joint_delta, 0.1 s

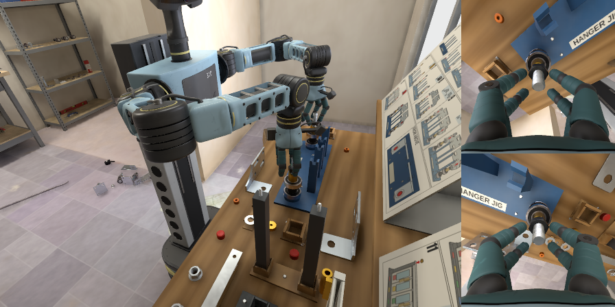R joints 104 38 -99 107 -80 87 -45, 441 -112 124, 0 0 -100, 40 -92 0, 33, tips 19 -25 131, 19 25 131, -19 24 131, -19 -24 131. L joints 94 55 -88 112 -86 94 -70, 442 206 126, 0 0 -100, -60 -80 0, 33, tips 18 24 131, 19 -25 131, -19 -23 131, -19 24 131. Torso joints 619. Base. Camera 584 -653 543, -43 72 -55, 89 45 -10

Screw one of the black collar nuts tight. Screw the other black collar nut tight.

R480510521487488517121499t500500500i500499500m500500500r500500500 L499487500507501499880499t500500500i500500500m500500500r500500500
